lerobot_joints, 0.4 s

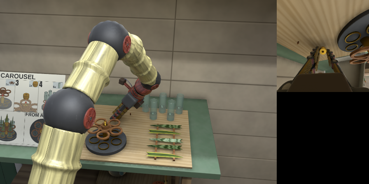R joints 40 36 16 82 47 54 63, 651 -307 910, 41 43 -80, -71 71 1, 27. Torso joints 177. Camera -454 -66 1665, 83 -26 -49, -29 -96 1
{"j1.pos": 40.1, "j2.pos": 35.7, "j3.pos": 16.2, "j4.pos": 82.4, "j5.pos": 47.5, "j6.pos": 53.8, "j7.pos": 63.2, "grip.pos": 20, "t1.pos": 177.2}

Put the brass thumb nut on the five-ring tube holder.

{"j1.pos": 43.1, "j2.pos": 39.5, "j3.pos": 19.1, "j4.pos": 80.1, "j5.pos": 65.7, "j6.pos": 63.2, "j7.pos": 48.4, "grip.pos": 0, "t1.pos": 177.2}
